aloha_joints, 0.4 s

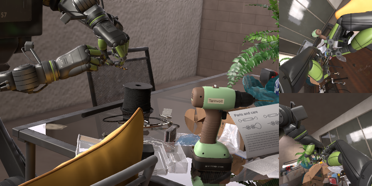R joints 24 18 -17 87 119 -37 -40, 543 -47 241, 17 97 -20, 71 2 70, 0, tips 17 46 123, 24 53 126, 6 48 123, -10 43 56, -22 42 51. L joints 66 7 -60 88 22 -101 45, 551 14 214, 7 23 -97, -99 11 -5, 3, tips 18 -34 106, 19 -59 108, 7 -45 62, -10 -43 56, -22 -41 51. Torso joints 366. Camera 1436 -1062 481, -57 78 -24, 80 60 7
[1.155, 0.124, -1.043, 1.535, 0.382, -1.764, 0.785, 0.03, 0.018, -0.034, 0.106, 0.019, -0.059, 0.108, 0.007, -0.045, 0.062, -0.010, -0.043, 0.056, -0.022, -0.041, 0.051, 0.413, 0.312, -0.299, 1.512, 2.085, -0.653, -0.700, 0.00, 0.017, 0.046, 0.123, 0.024, 0.053, 0.126, 0.006, 0.048, 0.123, -0.010, 0.043, 0.056, -0.022, 0.042, 0.051, 0.366]

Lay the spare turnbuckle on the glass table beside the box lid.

[1.155, 0.124, -1.043, 1.535, 0.383, -1.764, 0.785, 0.00, 0.018, -0.037, 0.104, 0.019, -0.054, 0.106, 0.007, -0.044, 0.063, -0.011, -0.043, 0.055, -0.021, -0.041, 0.051, 0.413, 0.311, -0.299, 1.512, 2.085, -0.653, -0.701, 0.09, 0.016, 0.033, 0.124, 0.024, 0.066, 0.126, 0.007, 0.061, 0.124, -0.010, 0.042, 0.058, -0.021, 0.041, 0.051, 0.366]
